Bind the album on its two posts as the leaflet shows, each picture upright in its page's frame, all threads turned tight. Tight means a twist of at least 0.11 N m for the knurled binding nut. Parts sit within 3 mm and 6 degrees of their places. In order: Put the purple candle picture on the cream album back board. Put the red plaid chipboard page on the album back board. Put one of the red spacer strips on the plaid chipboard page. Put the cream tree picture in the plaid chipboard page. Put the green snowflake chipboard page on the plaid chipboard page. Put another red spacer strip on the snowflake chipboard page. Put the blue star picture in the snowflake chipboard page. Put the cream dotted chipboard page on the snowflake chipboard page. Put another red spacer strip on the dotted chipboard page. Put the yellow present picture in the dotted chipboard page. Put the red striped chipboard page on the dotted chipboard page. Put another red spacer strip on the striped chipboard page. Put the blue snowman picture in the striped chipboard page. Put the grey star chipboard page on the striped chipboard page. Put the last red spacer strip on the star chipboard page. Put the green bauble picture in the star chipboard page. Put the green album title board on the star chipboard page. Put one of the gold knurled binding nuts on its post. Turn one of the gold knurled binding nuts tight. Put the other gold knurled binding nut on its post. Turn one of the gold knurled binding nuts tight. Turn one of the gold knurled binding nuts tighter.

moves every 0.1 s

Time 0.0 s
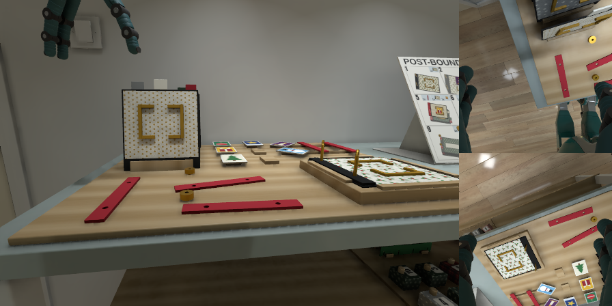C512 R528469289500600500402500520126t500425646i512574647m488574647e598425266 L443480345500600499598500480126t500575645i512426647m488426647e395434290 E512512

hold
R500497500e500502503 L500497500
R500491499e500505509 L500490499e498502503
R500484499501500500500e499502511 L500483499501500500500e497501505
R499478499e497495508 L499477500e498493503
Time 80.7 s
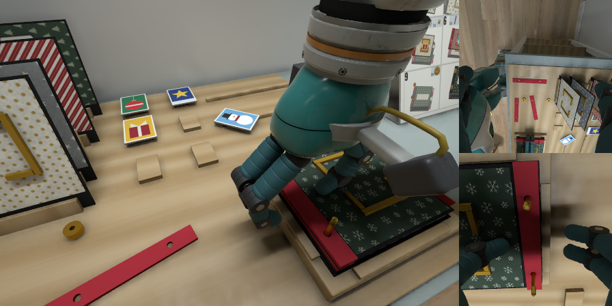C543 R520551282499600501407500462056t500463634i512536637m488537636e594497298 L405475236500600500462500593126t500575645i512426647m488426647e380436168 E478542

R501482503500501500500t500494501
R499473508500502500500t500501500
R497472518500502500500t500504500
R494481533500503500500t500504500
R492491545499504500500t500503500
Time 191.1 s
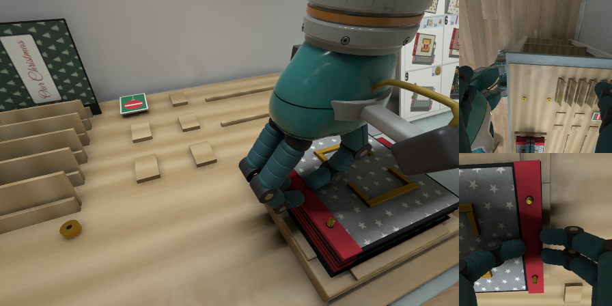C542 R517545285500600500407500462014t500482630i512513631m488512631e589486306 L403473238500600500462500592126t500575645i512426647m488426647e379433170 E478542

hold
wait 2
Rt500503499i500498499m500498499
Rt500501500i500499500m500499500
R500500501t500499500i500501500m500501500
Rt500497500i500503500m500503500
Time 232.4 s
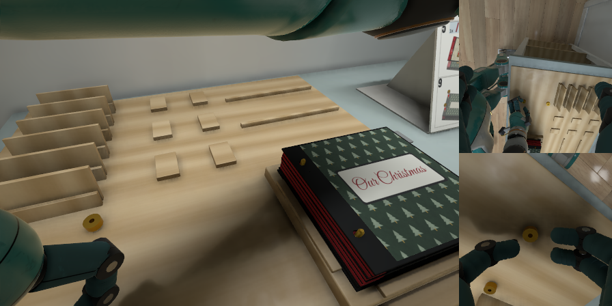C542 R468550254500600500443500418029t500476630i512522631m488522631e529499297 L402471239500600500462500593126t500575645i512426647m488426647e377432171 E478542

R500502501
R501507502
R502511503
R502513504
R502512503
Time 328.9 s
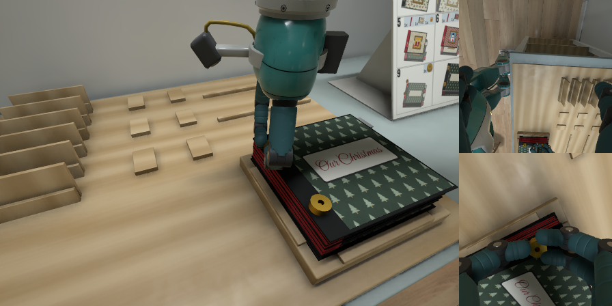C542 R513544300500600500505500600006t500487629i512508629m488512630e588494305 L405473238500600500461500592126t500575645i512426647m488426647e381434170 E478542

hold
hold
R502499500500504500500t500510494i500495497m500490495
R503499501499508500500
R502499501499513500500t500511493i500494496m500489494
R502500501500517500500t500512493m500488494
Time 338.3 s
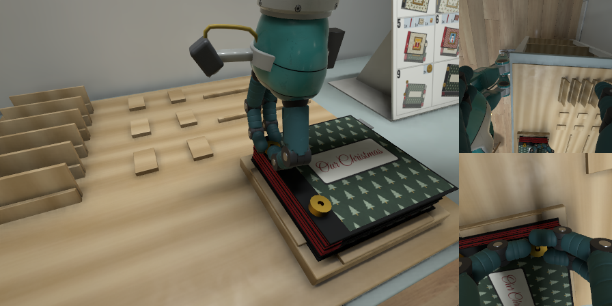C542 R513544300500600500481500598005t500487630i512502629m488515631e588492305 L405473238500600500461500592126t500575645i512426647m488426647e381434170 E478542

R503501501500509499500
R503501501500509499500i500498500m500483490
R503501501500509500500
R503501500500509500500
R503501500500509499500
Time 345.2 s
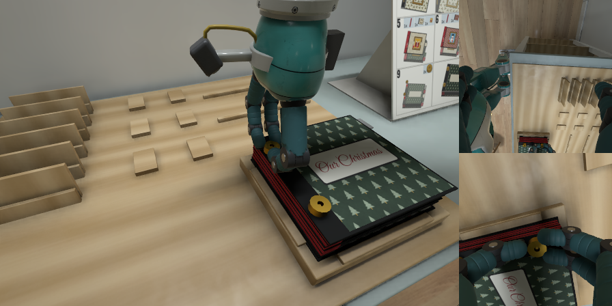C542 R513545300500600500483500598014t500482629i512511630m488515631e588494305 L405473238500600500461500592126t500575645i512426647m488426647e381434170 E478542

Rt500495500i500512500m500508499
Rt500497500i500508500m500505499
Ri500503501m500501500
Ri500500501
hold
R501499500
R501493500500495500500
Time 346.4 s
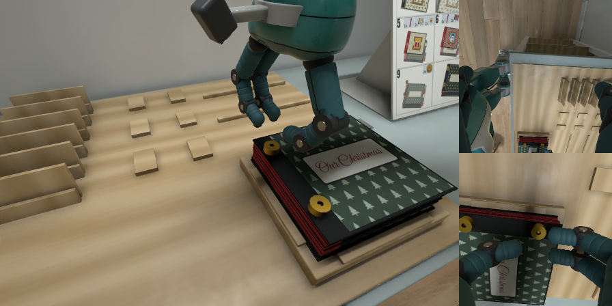C542 R514536299500600500442500581025t500478629i512520631m488520630e588487307 L405473238500600500461500592126t500575645i512426647m488426647e381434170 E478542

R503498493500455500500
R503500492500454500500
R503500492500454500500
R503500492500453500500
R503500493500453500500
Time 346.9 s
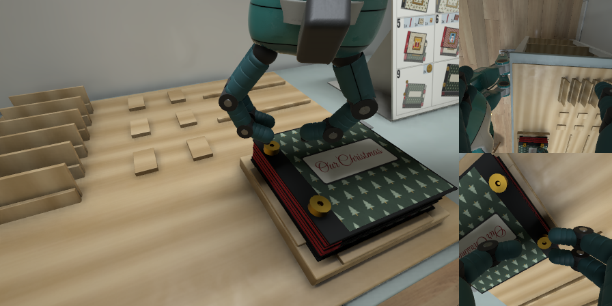C542 R516535295500600500400500509025t500478629i512520631m488520630e589484308 L405473238500600500461500592126t500575645i512426647m488426647e381434170 E478542

R503500493500454500500
R503500492500454500500
R503499492500453500500
R503499493500453500500
R503500493500454500500
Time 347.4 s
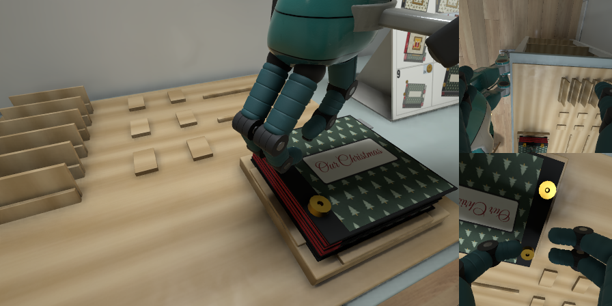C542 R518535291500600500430500429025t500478629i512520631m488520630e590481308 L405473238500600500461500592126t500575645i512426647m488426647e381434170 E478542

R503500492500454500500
R503500492500453499500
R503500493500453499500
R503500493500453500500
R503500493500454500500
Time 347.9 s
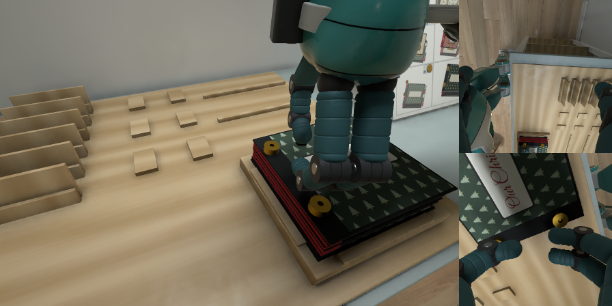C542 R519535287500600500510500400025t500478629i512520631m488520630e591478308 L405473238500600500461500592126t500575645i512426647m488426647e381434170 E478542

R502500493500454500500
R502500493500454500500
R503500493500454500500
R503501494500455500500
R503502494500458500500
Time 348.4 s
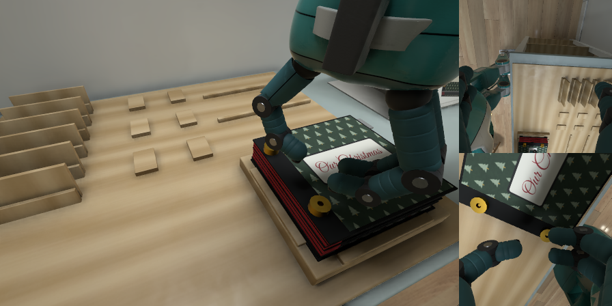C542 R521535283500600500582500443025t500478629i512520631m488520630e591475309 L405473238500600500461500592126t500575645i512426647m488426647e381434170 E478542

R502503494500461500500
R502504495500464500500
R502507495500468500500
R502509495500472500500
R502512496500479500500
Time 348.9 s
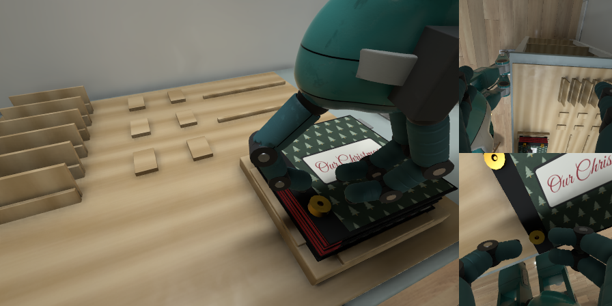C542 R522538280500600500600500504025t500478629i512520631m488520630e591476309 L405473238500600500461500592126t500575645i512426647m488426647e381434170 E478542

R502513498500488500500
R501513500500495500500
R500512500
R500508500
hold
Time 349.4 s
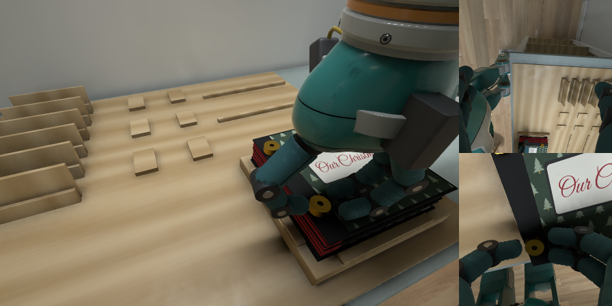C542 R522545280500600500599500515025t500478629i512520631m488520630e591479308 L405473238500600500461500592126t500575645i512426647m488426647e381434170 E478542

hold
Rt500501500i500499500
R499500500t500505500i500495500m500495500
R498500500500500501500
R498500500500501501500i500495500m500495500
Rt500503500i500495500m500495500
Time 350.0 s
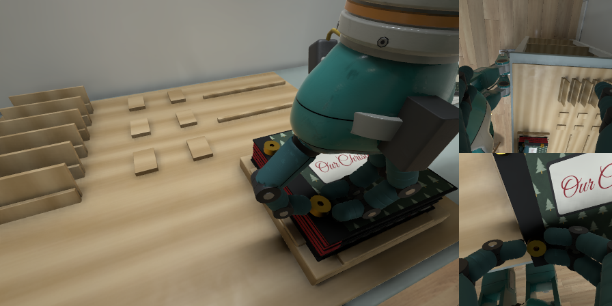C542 R522545280499600500599501514016t500483629i512516631m488516630e591479308 L405473238500600500461500592126t500575645i512426647m488426647e381434170 E478542

Ri500495500m500495500
R500500499500501500500t500503500i500495500m500495500
R500500499500504500500t500498500i500495500m500501500
R500500500500507500500t500501499i500499499m500499499
R500500500499514500500t500504498i500497498m500496498
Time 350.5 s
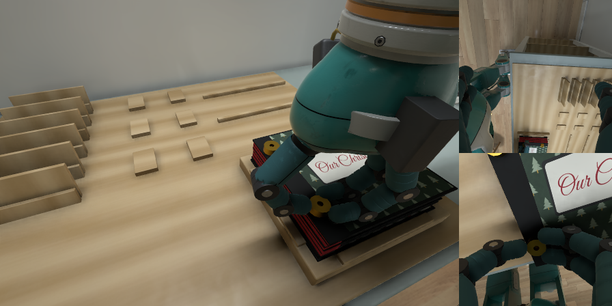C542 R522545279499600500600501508012t500483629i512510631m488513631e591480308 L405473238500600500461500592126t500575645i512426647m488426647e381434170 E478542

R500500500499524500500t500507496i500496497m500494497
R500500500500539500500t500506497
R500500500500552500500t500506497i500495498m500494498
R501499500500558500500
R501499500500559500500t500507497i500494497m500494497
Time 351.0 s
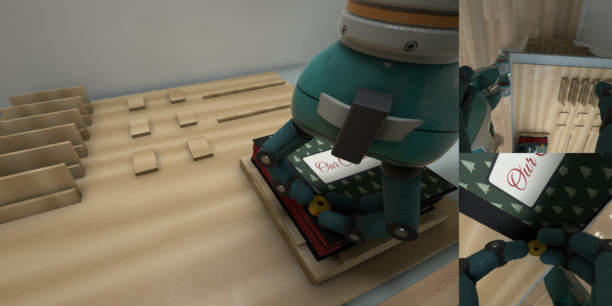C542 R522545280499600500577500436008t500485629i512510630m488511631e592484307 L405473238500600500461500592126t500575645i512426647m488426647e381434170 E478542

R500500500499559500500t500508496m500493497
R500500500499559500500m500493496
R501500499500559500500t500508496i500494497
R500500499500559500500
R500500499499559500500
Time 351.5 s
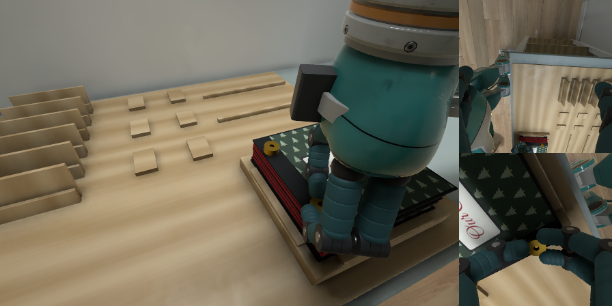C542 R522545279499600500478500403008t500486629i512509630m488511630e593491304 L405473238500600500461500592126t500575645i512426647m488426647e381434170 E478542

R500500499499559500500
R500500499500559500500
R500499499500559500500
R500499499499559500500
R499500499499559500500
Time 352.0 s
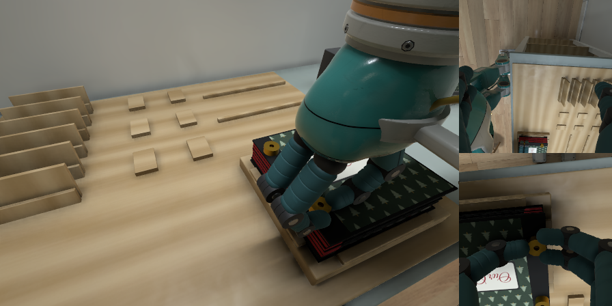C542 R522545279499600500403499476008t500486629i512509630m488511630e593499301 L405473238500600500461500592126t500575645i512426647m488426647e381434170 E478542

R499500500500558500500
R499499500500557500500e498507497
R499499500500556500500e498501500
R499500500499556500500e499498502
R499500500499556500500e499497502
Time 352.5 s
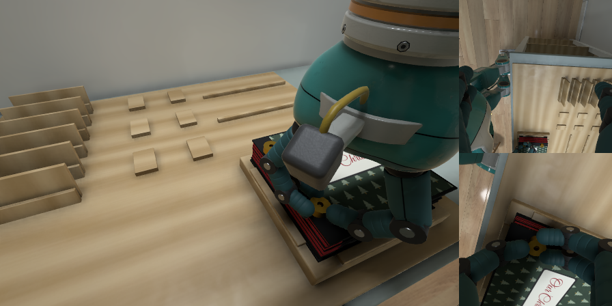C542 R522545279499600500433500574008t500485629i512509630m488511630e593503299 L405473238500600500461500592126t500575645i512426647m488426647e381434170 E478542

R499500500500556500500e499498501
R500499500500557499500t500506497i500497498m500493497e499500500
R500500500500500500500t500505498i500500499e500500500 L500500500
Rt500505497i500501500m500492496
hold
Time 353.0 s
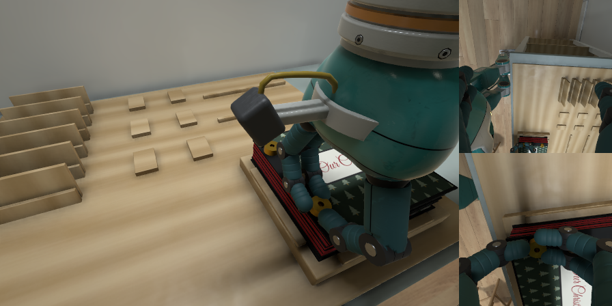C542 R522545279499600500468500595007t500486629i512507630m488512631e592502299 L405473238500600500461500592126t500575645i512426647m488426647e381434170 E478542

hold
hold
hold
R501500501500503500500e500497502
R501499501500507500500e501493503
R501499501500510499500i500498499m500492496e501490505
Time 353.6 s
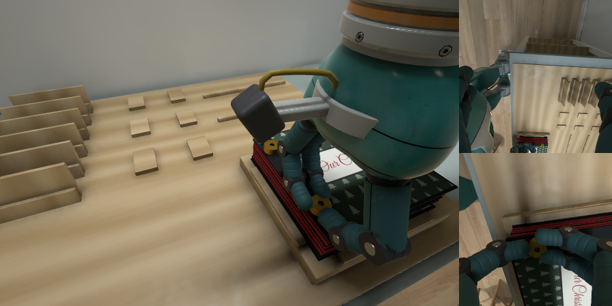C542 R522545279499600500473500596007t500486629i512508630m488512631e593501300 L405473238500600500461500592126t500575645i512426647m488426647e381434170 E478542

R501500501499513500500t500507496m500491495e501487505
R501500501499515500500i500497498e501488505
R500499501500515500500
R500500501500515500500i500498499
R501500501500514500500m500490495
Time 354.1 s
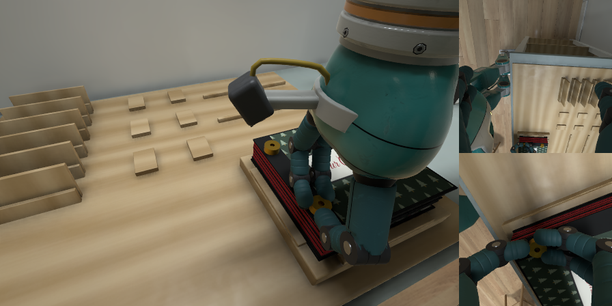C542 R522545279500600500498500600007t500486629i512507629m488513631e592498302 L405473238500600500461500592126t500575645i512426647m488426647e381434170 E478542

R501499501500509500500
hold
hold
R501500501500504500500
R501500501500507500500
